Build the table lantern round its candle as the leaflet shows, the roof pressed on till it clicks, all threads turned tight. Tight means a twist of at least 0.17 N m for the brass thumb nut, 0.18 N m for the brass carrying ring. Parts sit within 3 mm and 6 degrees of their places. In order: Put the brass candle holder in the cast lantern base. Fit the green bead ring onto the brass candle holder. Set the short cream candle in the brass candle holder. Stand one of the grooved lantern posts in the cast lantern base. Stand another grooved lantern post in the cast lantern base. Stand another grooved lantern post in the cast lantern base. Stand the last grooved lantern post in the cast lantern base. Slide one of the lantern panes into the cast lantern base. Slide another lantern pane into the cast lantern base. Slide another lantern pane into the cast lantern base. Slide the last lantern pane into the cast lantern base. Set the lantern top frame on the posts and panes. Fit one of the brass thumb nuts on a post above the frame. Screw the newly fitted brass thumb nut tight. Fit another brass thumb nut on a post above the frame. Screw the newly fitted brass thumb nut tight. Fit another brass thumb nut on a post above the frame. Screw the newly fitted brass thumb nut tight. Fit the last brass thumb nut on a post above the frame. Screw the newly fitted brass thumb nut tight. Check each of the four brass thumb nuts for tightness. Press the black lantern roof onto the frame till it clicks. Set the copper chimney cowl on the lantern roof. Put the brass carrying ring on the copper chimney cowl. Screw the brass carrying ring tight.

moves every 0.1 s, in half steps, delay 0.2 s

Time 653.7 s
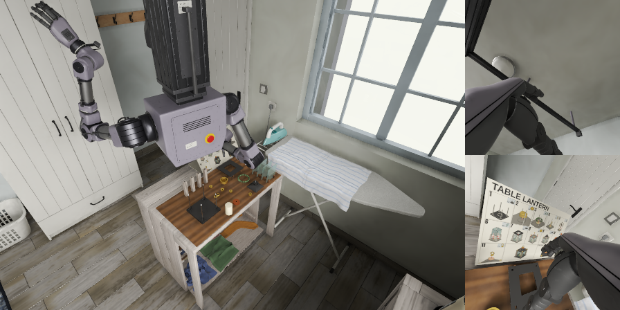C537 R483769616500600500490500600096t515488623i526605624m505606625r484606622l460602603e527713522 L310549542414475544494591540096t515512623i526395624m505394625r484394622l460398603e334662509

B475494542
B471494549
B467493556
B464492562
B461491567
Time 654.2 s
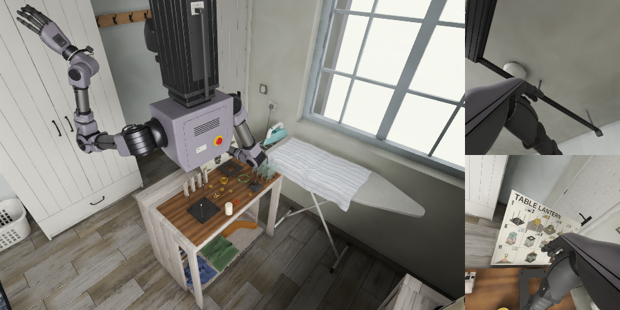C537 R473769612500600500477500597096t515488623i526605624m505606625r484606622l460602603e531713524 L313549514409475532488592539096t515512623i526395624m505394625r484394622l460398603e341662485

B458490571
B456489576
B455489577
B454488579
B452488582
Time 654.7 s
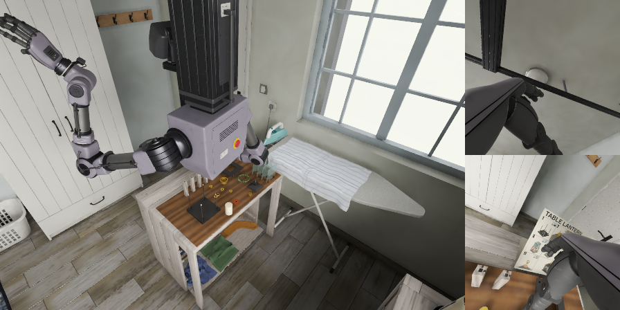C537 R459769599500600500453500588096t515488623i526605624m505606625r484606622l460602603e536713529 L327549465404475508479592534096t515512623i526395624m505394625r484394622l460398603e362662443

B451487585
B450487587
B450487586
B451488585
B452488583
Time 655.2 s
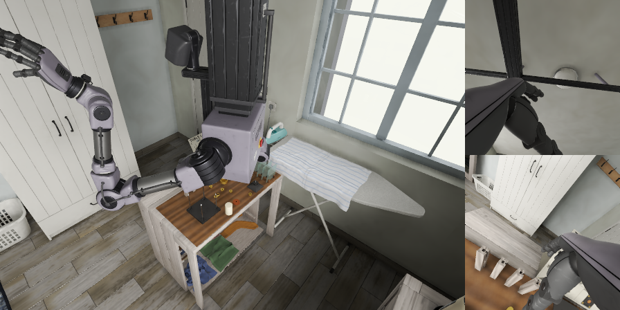C537 R445769581500600500429500570096t515488623i526605624m505606625r484606622l460602603e540713537 L361549413406475479470592526096t515512623i526395624m505394625r484394622l460398603e400662403

B452488584
B453488581
B456489576
B457490574
B460491570
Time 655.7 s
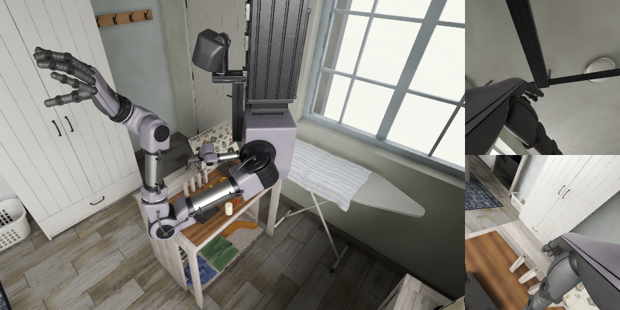C537 R438769559500600500411500545096t515488623i526605624m505606625r484606622l460602603e542713546 L409549373417475451463592516096t515512623i526395624m505394625r484394622l460398603e450662375

B462491566
B465492559
B468493554
B472494548
B476495541
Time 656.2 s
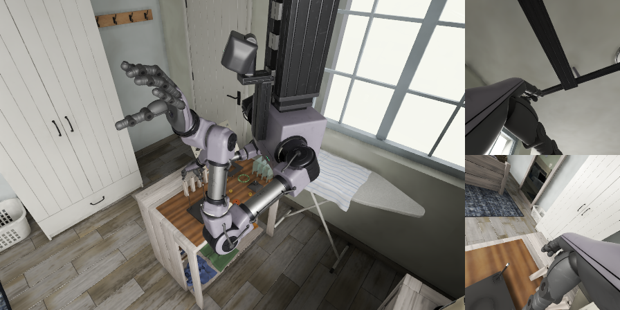C537 R437769540500600500402500521096t515488623i526605624m505606625r484606622l460602603e541713554 L456549353432475432460592506096t515512623i526395624m505394625r484394622l460398603e495662365

B479495536
B484497527
B488498520
B492499513
B497499506
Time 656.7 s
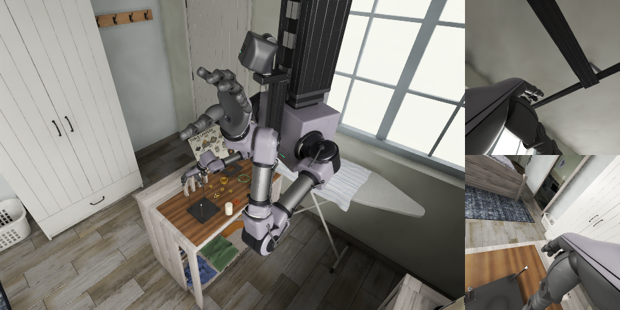C537 R439769529500600500400500506096t515488623i526605624m505606625r484606622l460602603e540713558 L485549347442475422460592500096t515512623i526395624m505394625r484394622l460398603e521662365

hold
hold
hold
hold
hold
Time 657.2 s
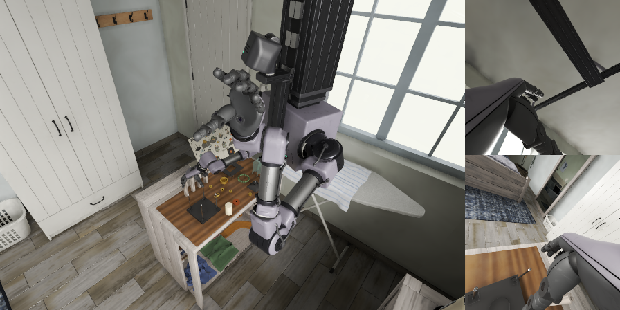C537 R440769527500600500400500504096t515488623i526605624m505606625r484606622l460602603e539713559 L489549346444475421460592499096t515512623i526395624m505394625r484394622l460398603e525662365

hold
Rr501494501l500499500
Rr503467498l504482506
Rr505439474l510452499
Rr504444453l512438474
Rr502469450l508457454
Rr500492469l503483458
Rr500499488
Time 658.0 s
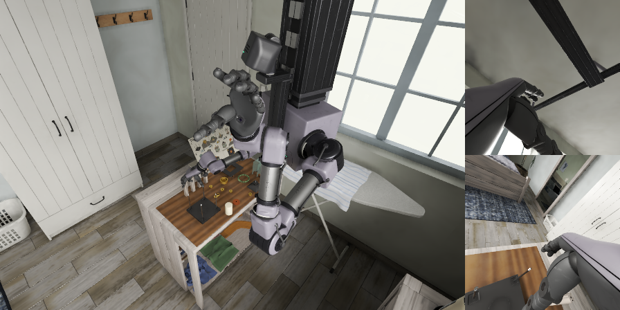C537 R440769527500600500400500504096t515488623i526605624m505606625r489547599l470554602e539713559 L489549346444475421460592499096t515512623i526395624m505394625r484394622l460398603e525662365

Rr500500495
R502502504500502500500t500503501i500497501m500497500l500500498
R508508514500508500500t500506501i499494501m500493500
R521518532500518500500t500509501i499491501m500490500
R535528553500532500500t500511501i499490500m500489500
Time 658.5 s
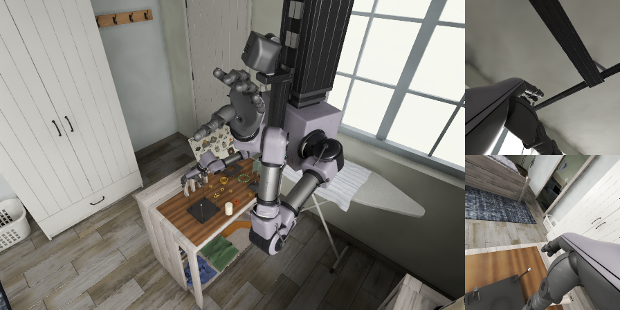C537 R440769528500600500400500505096t515488623i526605625m505606625r489540566l473537560e539713559 L489549346444475421460591499096t515512623i526395624m505394625r484394622l460398603e525662365

R545538573500542500500t500511500i499490500m500489500
R556548589500552500500t500509501i500497500m500496500l500500499
R560554599500558500500t500499500l500500499
R564554601502560500500t500499500i500499500m500498500l500500501
R562552597502558500500t500504500m500497500l500500501
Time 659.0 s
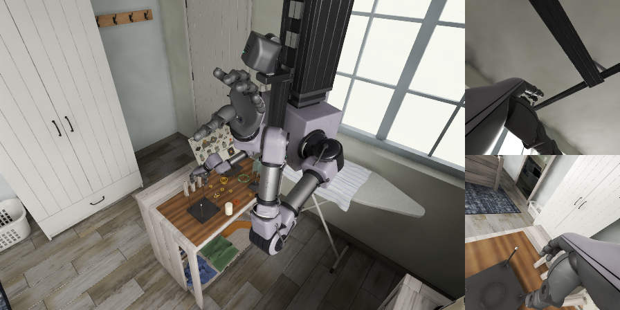C537 R449777543500600500406500535072t515504625i524591626m505591625r489540566l473538559e546709565 L489549346444475421460592499096t515512623i526395624m505394625r484394622l460398603e525662365

R564554601502558500500t501523499i499490500m500489499r500500498l500500498
R562554599500558500500t500499500i500499500m500499500r500500501l500500499
R562554601500560500500t500496499i500500499r500500501
R560552599502558500500i500503500r500500501l500500501
R560552597502558500500i500501500l500500501
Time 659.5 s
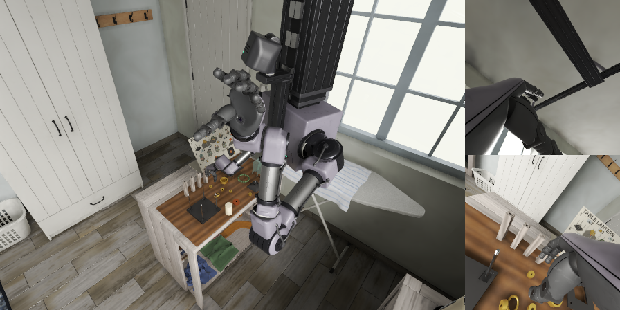C537 R466792570500600499438501578055t516515625i524585626m505584625r489540565l473538558e550704572 L489549346444475421460592499096t515512623i526395624m505394625r484394622l460398603e525662365

R558556589502554500500
R545562573502544500500
R529558547500528500500
R514548522500514500500
R504528506
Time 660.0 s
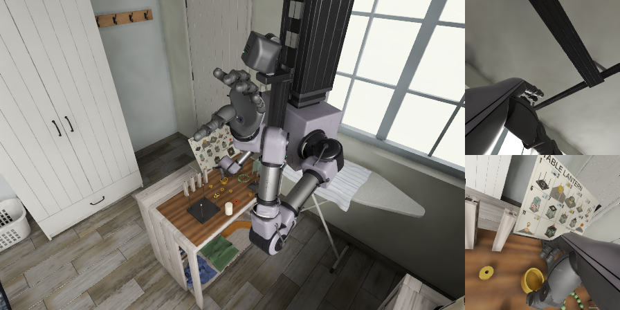C537 R481807594500600500482500598069t515505624i524589626m505589625r489540566l473538559e546704572 L489549346444475421460592499096t515512623i526395624m505394625r484394622l460398603e525662365

R500512498
hold
R500500500
hold
hold
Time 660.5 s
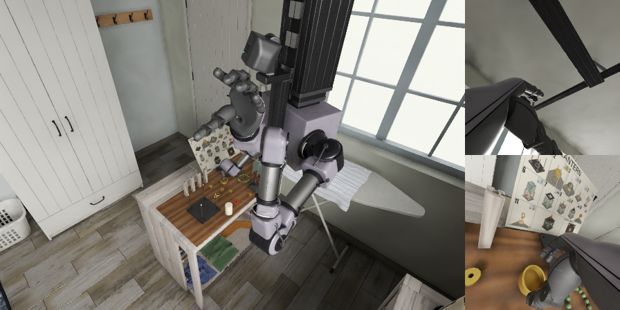C537 R483814597500600500488500599069t515505624i524589626m505589625r489540566l473538559e543708568 L489549346444475421460591499096t515512623i526395624m505394625r484394622l460398603e525662365

R500508498
R502516498
R502528498
R504534500
R502528498
R500518498
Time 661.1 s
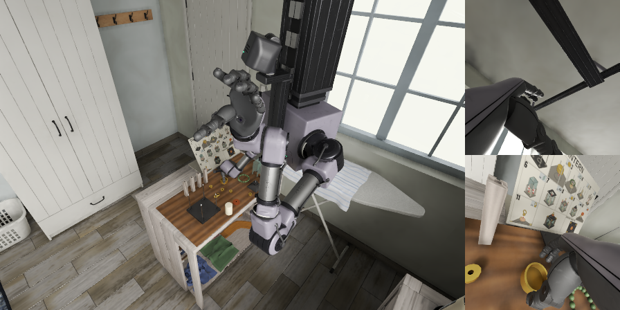C537 R483818597500600500488500599069t515505624i524589626m505589625r489540566l473538559e541709566 L489549346444475421460592499096t515512623i526395624m505394625r484394622l460398603e525662365

R500508502
hold
R500500500
hold
hold
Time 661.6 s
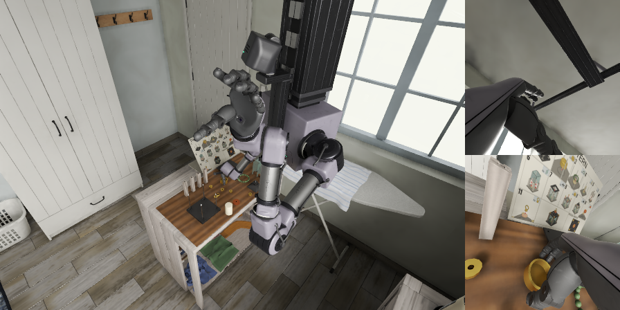C537 R483822597500600500488500599069t515505624i524589626m505589625r489540566l473538559e539712562 L489549346444475421460591499096t515512623i526395624m505394625r484394622l460398603e525662365

hold
Rt500503500i500499500m500498500
Rt500507500i500496500m500495500
hold
Rt500506500i500496500m500495500
Rt500505500i500496500m500495500
Rt500504500i500496500m500495500
Rt500499500i500495500m500495500
Ri500495500m500500499
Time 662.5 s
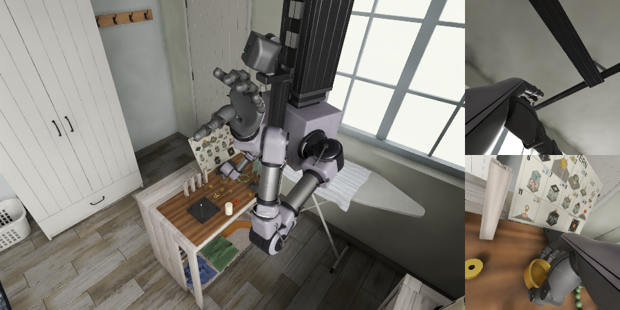C537 R483822596500600500488500599056t515512624i524584626m505582625r489540566l473538559e538712562 L489549346444475421460592499096t515512623i526395624m505394625r484394622l460398603e525662365

Ri500495500m500501500
Ri500495500m500501500
Rt500507500i500498500m500496500
Rt501514499i500496499m500493499r500500497l500500498
R500498500t501520498i500493499m500491498
R500488500r500500497l500500497
R500472502t501518498i499490499m500490498r500500497
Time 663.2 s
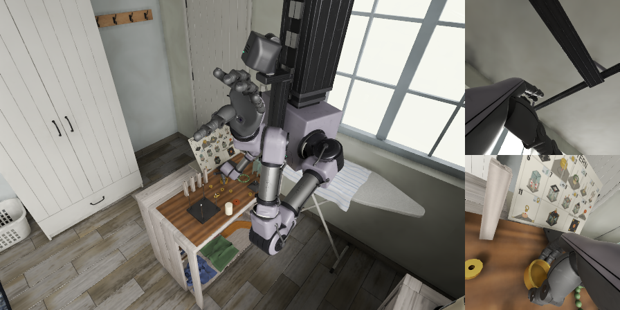C537 R483822596500600500488500599052t515512624i523578626m505579625r489540565l473538559e538712562 L489549346444475421460592499096t515512623i526395624m505394625r484394622l460398603e525662365

R500446502l500500498
R500420504r500500497l500500498
R500396502m500491498r500500497l500500498
R498386500
R492380486t501519497r500501497l500501498
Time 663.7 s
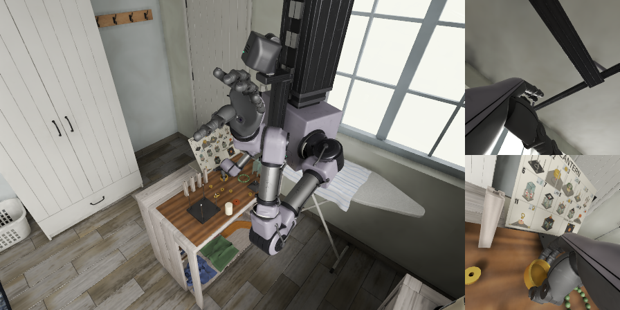C537 R483811597500600500488500599050t515513625i523577626m505579625r489540561l473538555e545706570 L489549346444475421460592499096t515512623i526395624m505394625r484394622l460398603e525662365

R485386470498496500500
R471404441498492500500
R461434419500488498500r500501499l500501498
R450464397500486498500
R448484389500484500500
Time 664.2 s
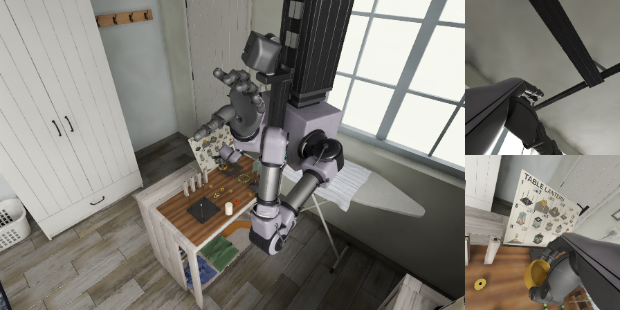C537 R480782590499600500485500599050t515513624i523578626m505579625r488541557l473538553e549688589 L489549346444475421460592499096t515512623i526395624m505394625r484394622l460398603e525662365

R448498389500484500500
R446500387500484500500
R444500387498484500500
R446502389500484500500
R448510391500484502500
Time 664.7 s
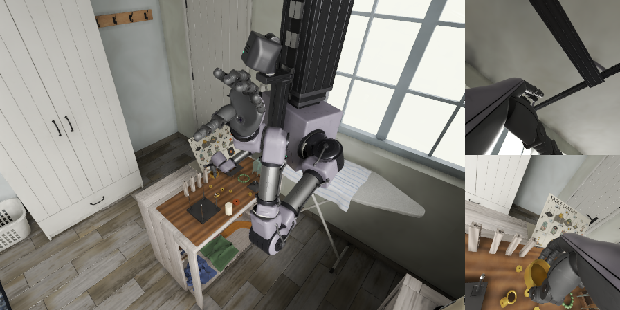C537 R467777562500600500472500596050t515513624i523578626m505579625r488542556l472539551e548708566 L489549346444475421460591499096t515512623i526395624m505394625r484394622l460398603e525662365

R450522393500484502500
R458550411500486500500
R467580429498490500500
R481606458498494500500
R492616482
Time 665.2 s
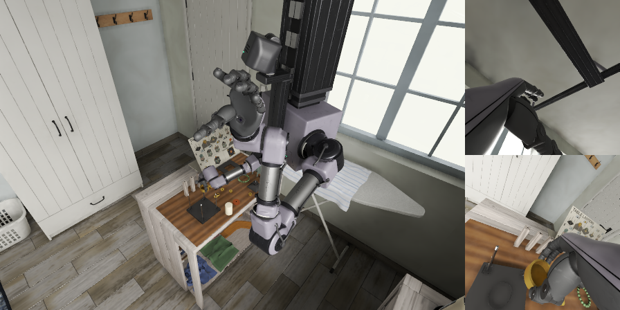C537 R454783534500600501458500591050t515513624i523578626m505579625r488542556l472539551e541720536 L489549346444475421460591499096t515512623i526395624m505394625r484394622l460398603e525662365

R500606498
R502592504
R502564506t503518497r500501499l500501499
R502536504
R500516502
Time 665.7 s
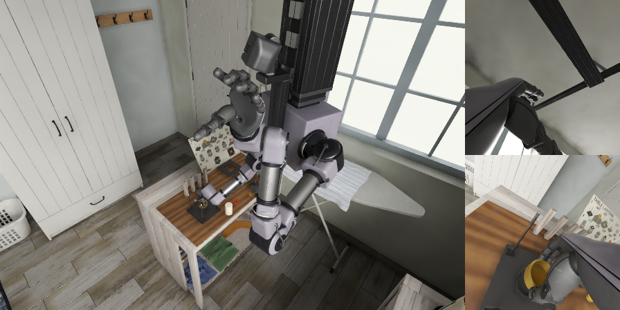C537 R451810528501600500456500590050t515513624i523578626m505579625r488542556l472539551e530721526 L489549346444475421460592499096t515512623i526395624m505394625r484394622l460398603e525662365

R500506502
hold
hold
hold
R500498500t500518497
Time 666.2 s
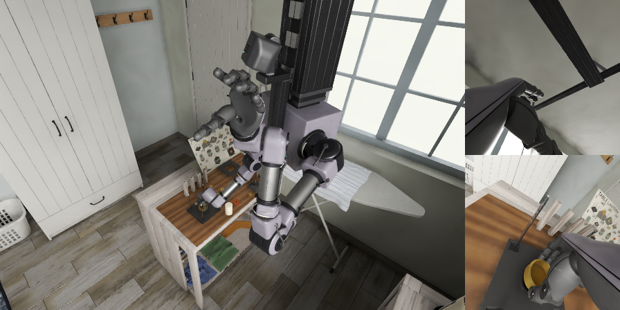C537 R451815528500600500456500590050t516513624i523578626m505579625r488543555l472540550e527721524 L489549346444475421460592499096t515512623i526395624m505394625r484394622l460398603e525662365

hold
hold
R500502500
R500506500
R500510500
R500510500
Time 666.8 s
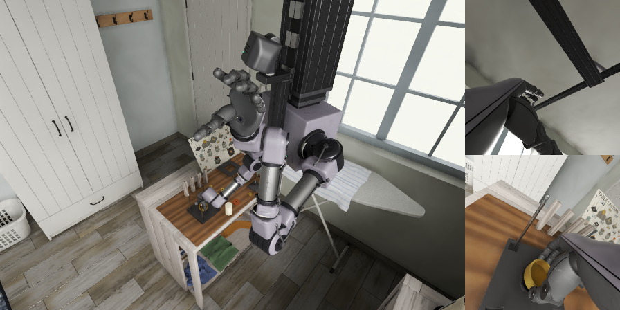C537 R451815528500600500456501590050t515513624i523578626m505579625r488543555l472540550e527721524 L489549346444475421460592499096t515512623i526395624m505394625r484394622l460398603e525662365

R498506500
R498504498
hold
R502502500
hold
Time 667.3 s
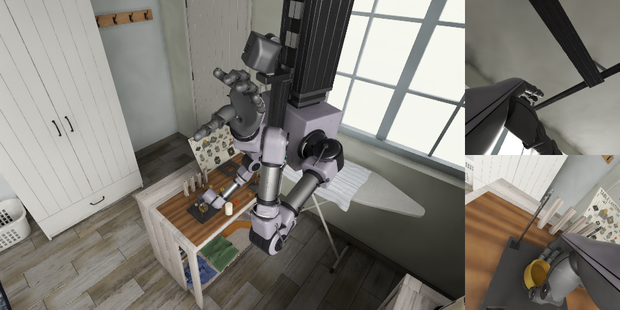C537 R451818528500600500456500590050t515513624i523578626m505579625r488543555l472540550e525721523 L489549346444475421460592499096t515512623i526395624m505394625r484394622l460398603e525662365

hold
R498500500
hold
hold
R500500500
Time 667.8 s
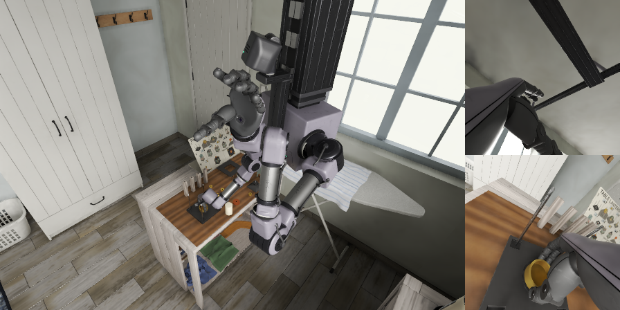C537 R451818528500600500456500590050t515513624i523578626m505579625r488543555l472540550e525721523 L489549346444475421460592499096t515512623i526395624m505394625r484394622l460398603e525662365

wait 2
R500502500t501509499i500496499m500496499
Rt500499500i500499500m500499500
Ri500501500m500501500
Rm500501500
Rt501500500i500501500m500501500
Rt500499500i500502500m500501500
Rt500495500i501506500m500505500r500500501
Rt500492500i501509500m500508500r500498505l500499504
Rt500491500i501511500m500510500r500499505l501497505
Rt500491500i501511500m500511500r500499505l501498506
Rt500490500i501511500m500511500r500499505l500499505
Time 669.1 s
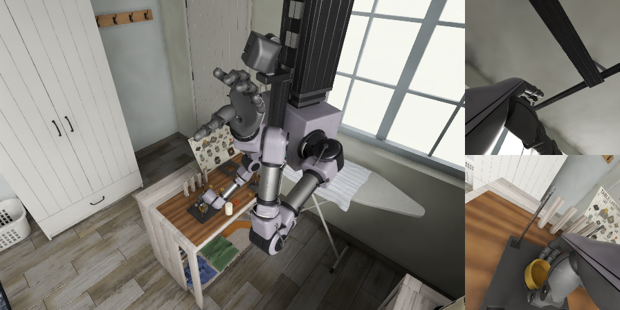C537 R451818528500600500456500590063t515507624i524584626m505585625r488542557l472540551e525721523 L489549346444475421460592499096t515512623i526395624m505394625r484394622l460398603e525662365

Rt500489500m500511500r500499505l500500504
Rt500490499i501506500m500511500r500499504
Ri501506499m500508500
Rt500497499i501506499
hold
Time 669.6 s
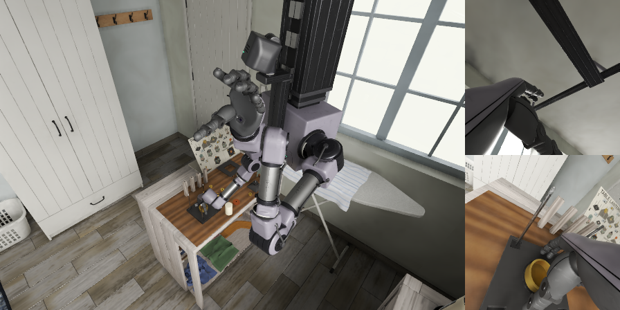C537 R451818528500600500456500590095t515491624i525600626m505602626r489540565l473538559e525721523 L489549346444475421460591499096t515512623i526395624m505394625r484394622l460398603e525662365

hold
hold
R500492500
R500482500
R502464500
R500442500
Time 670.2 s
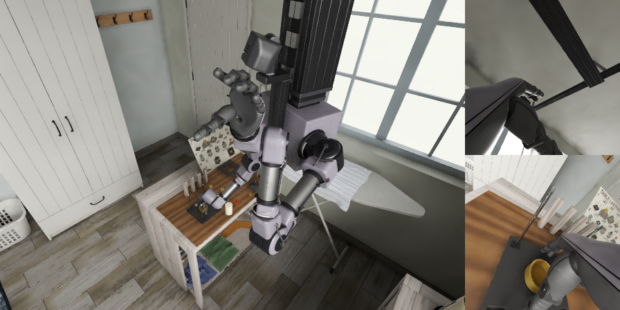C537 R451818528500600500456500590096t515488623i526604625m505606626r489540566l473538559e525721523 L489549346444475421460591499096t515512623i526395624m505394625r484394622l460398603e525662365

R500418500
R500394500
R502382500502500500500
R502378502
R514394516500504500500
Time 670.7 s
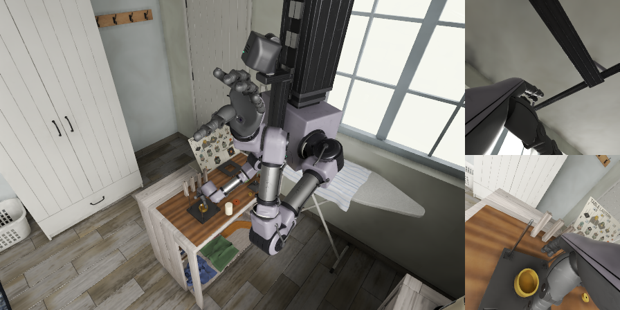C537 R451800528500600499456501590096t515488623i526604625m505606626r489540566l473538559e535721528 L489549346444475421460592499096t515512623i526395624m505394625r484394622l460398603e525662365

R537418543500510500500
R559462567500516500500
R571504581500520500500
R576534587502522498500
R578542589502524498500
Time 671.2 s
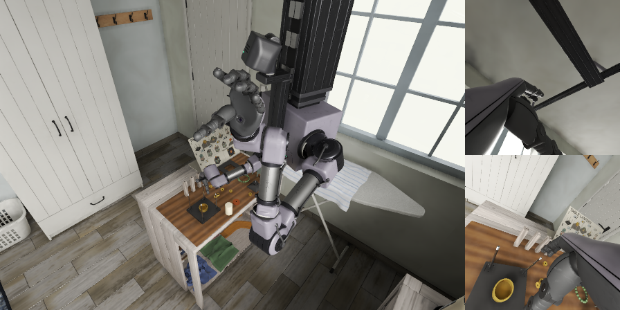C537 R458776536499600500462500592096t515488623i526604625m505606625r489540566l473538559e546718538 L489549346444475421460592499096t515512623i526395624m505394625r484394622l460398603e525662365

R580542587500524500500
R580542587500522500500
R578542587500522500500
R578542589500522500500
R578542587500522500500
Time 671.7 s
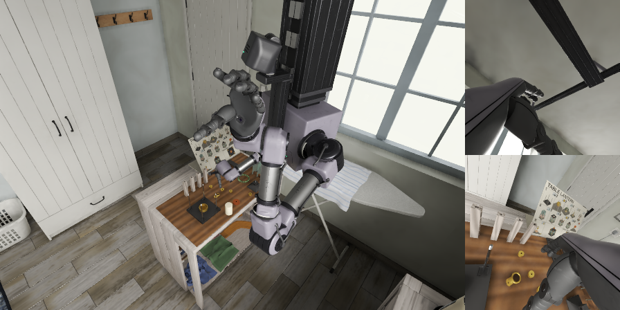C537 R479786559500600500482500598096t515488623i526604625m505606625r489540566l473538559e557709557 L489549346444475421460592499096t515512623i526395624m505394625r484394622l460398603e525662365

R578542585500522500500
R578542587500522500500
R580542589500524498500
R578542587500524498500
R578542587502522500500
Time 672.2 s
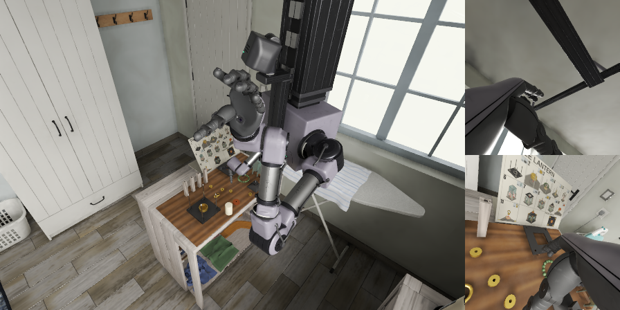C537 R500798582499600500502500600096t515488623i526604625m505606625r489540566l473538559e562699571 L489549346444475421460592499096t515512623i526395624m505394625r484394622l460398603e525662365

R571546577502520500500
R555554559500516500500
R531552535500510500500
R514540516
R506526504
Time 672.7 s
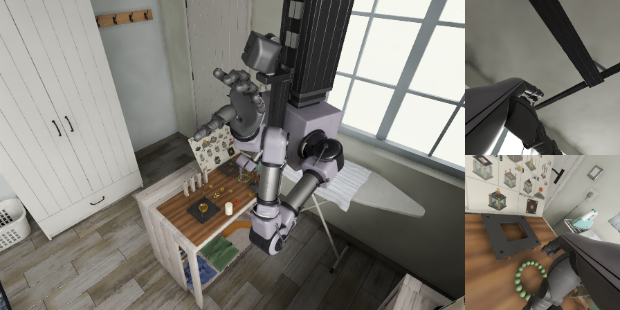C537 R518811603499600500521500598096t515488623i526604625m505606625r489540566l473538559e562697574 L489549346444475421460592499096t515512623i526395624m505394625r484394622l460398603e525662365

hold
R498502500
hold
hold
hold
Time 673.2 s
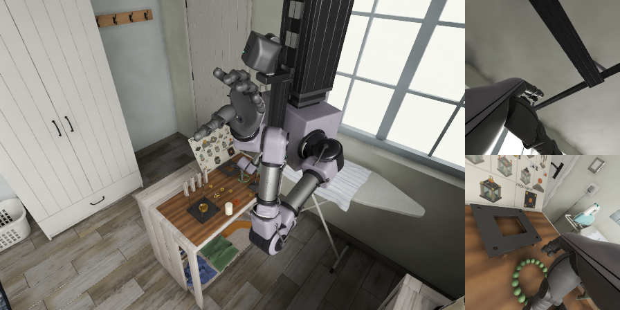C537 R520817605500600500523500597096t515488623i526604625m505606625r489540566l473538559e559701571 L489549346444475421460591499096t515512623i526395624m505394625r484394622l460398603e525662365

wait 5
R502506500
R502514498
R500526498
R500532498
R500528498
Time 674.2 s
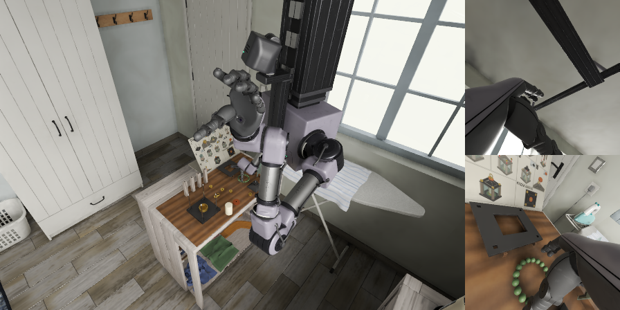C537 R520819605500600500523500597096t515488623i526604625m505606625r489540566l473538559e558702570 L489549346444475421460592499096t515512623i526395624m505394625r484394622l460398603e525662365

R502518498
hold
hold
hold
hold
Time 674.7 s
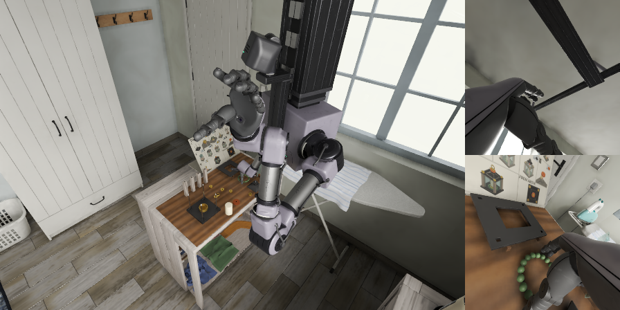C537 R520824605500600500523500597096t515488623i526604625m505606625r489540566l473538559e554706565 L489549346444475421460591499096t515512623i526395624m505394625r484394622l460398603e525662365

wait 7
Rt500506502i500498501m500499500
Rt500509502i500495501m500495500
hold
Rt500505500i500496500m500495500
Rt500498500i500501500m500495500
Rm500495500
Rm500495500
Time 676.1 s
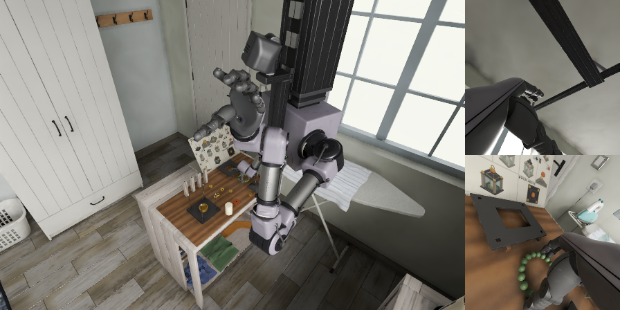C537 R520824605500600500523500597090t515496625i525600626m505601625r489540566l473538559e555706565 L489549346444475421460592499096t515512623i526395624m505394625r484394622l460398603e525662365

Rt500505501i500497500m500499500
Rt500512502i500494501m500498500r500500498l500500498
Rt500518502i500493501m500495500r500500497
Rt500515501i500494501m500493500l500500497
R500488500t501513501i500493501m500491500r500500497
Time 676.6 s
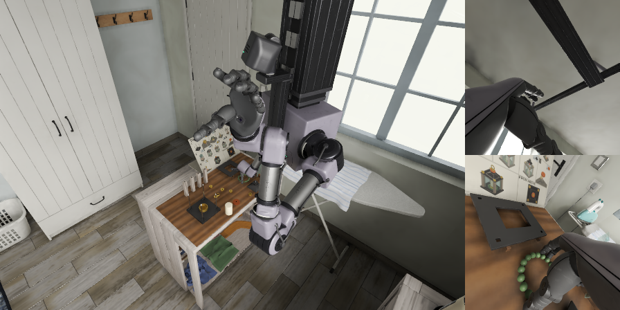C537 R520824605500600500523500597089t515495625i525599626m505599625r489540565l473538559e555706565 L489549346444475421460591499096t515512623i526395624m505394625r484394622l460398603e525662365

R500472500r500500497l500500498
R500444504l500500498
R498418502r500500497l500500498
R498392502
R496378498r500501497l500501498
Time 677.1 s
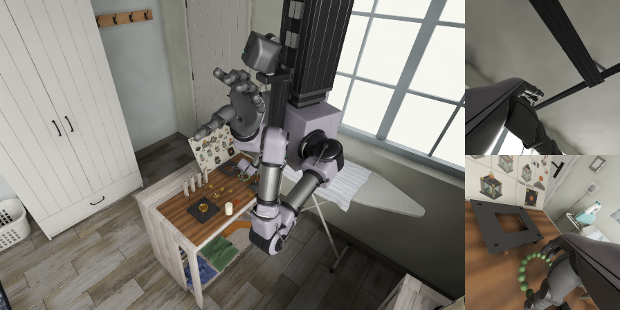C537 R520818605500600500523500597086t515497625i525598626m505598625r489540560l473538555e559702570 L489549346444475421460591499096t515512623i526395624m505394625r484394622l460398603e525662365

R486374484498494500500
R471382467498488500500
R449412443498478498500r500501499l500501498
R427444421500470498500
R414474408500464500500
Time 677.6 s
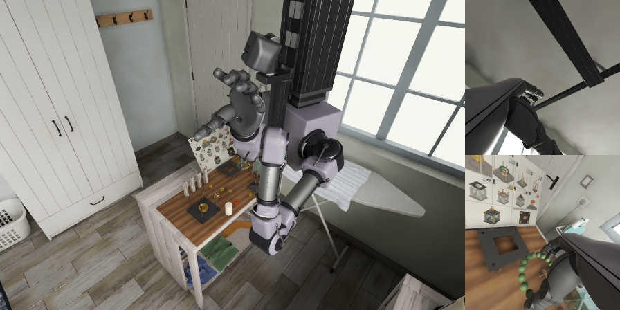C537 R517787602500600500519500598086t515497625i525598626m505598625r488541557l473539553e565678590 L489549346444475421460591499096t515512623i526395624m505394625r484394622l460398603e525662365

R410492400500462502500
R412500404498462500500
R410502402498462500500
R410500404500462502500
R412500402500462502500
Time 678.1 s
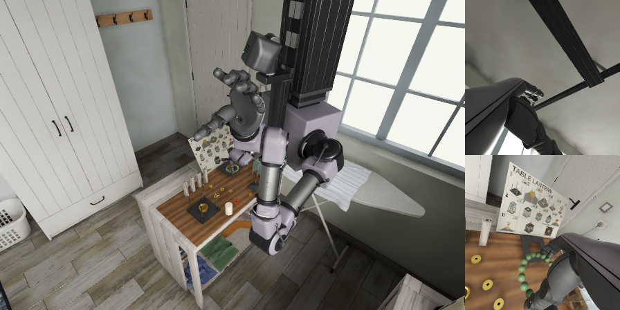C537 R496779578501600500487500599086t515497625i525598626m505598625r488542556l472539551e565690580 L489549346444475421460592499096t515512623i526395624m505394625r484394622l460398603e525662365

R412500402500460500500
R410502402500460500500
R412502402498462502500
R414506406498464502500
R418526411500464500500
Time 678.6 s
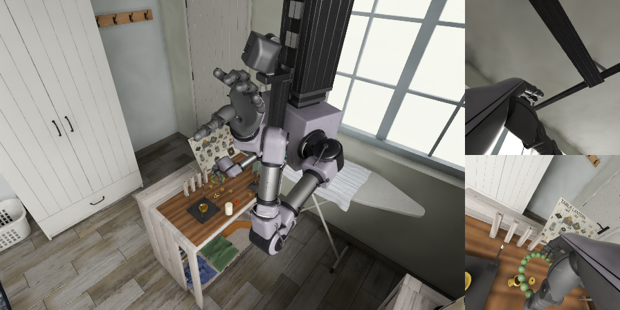C537 R473779552501600500453500588086t515497625i525598626m505598625r488542556l472539551e558709557 L489549346444475421460591499096t515512623i526395624m505394625r484394622l460398603e525662365

R425552417500466500500
R445586439500476500500
R469610465498486502500
R490612486
R500600498
